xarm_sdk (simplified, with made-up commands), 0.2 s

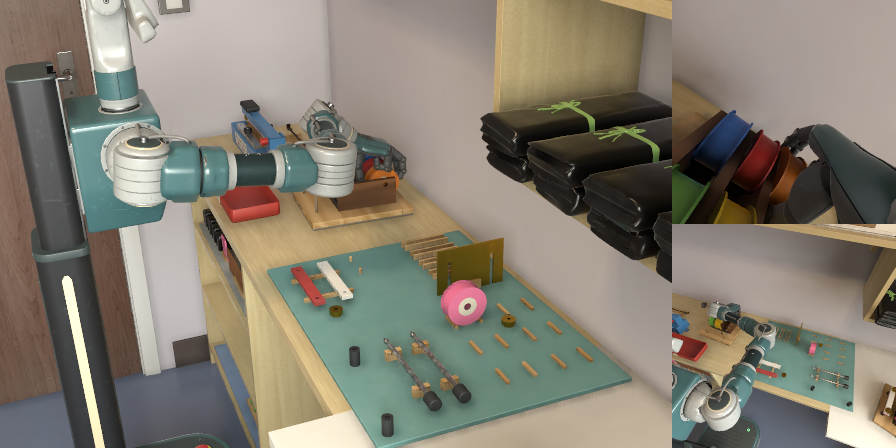R 627 154 73, 21 -1 -98, 97 -7 21, 72, tips 15 4 124, 23 91 125, 6 91 125, -10 43 56, -22 42 51. Base. Camera -57 -1569 833, 28 86 -43, 94 -33 -4
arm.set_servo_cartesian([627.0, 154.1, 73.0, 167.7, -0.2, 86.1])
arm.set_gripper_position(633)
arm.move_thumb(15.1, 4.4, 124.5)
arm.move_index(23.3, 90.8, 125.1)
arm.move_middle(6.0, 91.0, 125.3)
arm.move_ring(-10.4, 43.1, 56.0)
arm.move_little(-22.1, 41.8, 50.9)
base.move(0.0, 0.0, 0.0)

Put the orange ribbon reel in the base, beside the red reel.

arm.set_servo_cartesian([626.9, 154.0, 73.2, 167.7, -0.2, 86.1])
arm.set_gripper_position(703)
arm.move_thumb(14.9, 0.3, 124.4)
arm.move_index(23.5, 95.2, 125.1)
arm.move_middle(6.0, 95.1, 125.3)
arm.move_ring(-10.7, 42.6, 55.6)
arm.move_little(-21.4, 41.0, 51.5)
